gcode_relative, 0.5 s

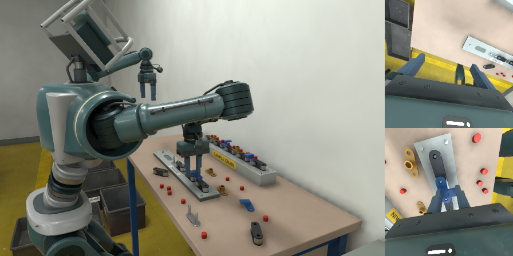R 361 -131 912, 1 0 -100, -99 13 -1, 31. L 421 365 1130, 0 0 -100, 0 -100 0, 110. Base. Camera -164 -906 1316, 54 80 -25, 83 -56 0

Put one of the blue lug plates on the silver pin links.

T1 G91 G1 X0.0 Y-0.1 Z-7.8 A0.0 B0.0 C0.0 S0.0
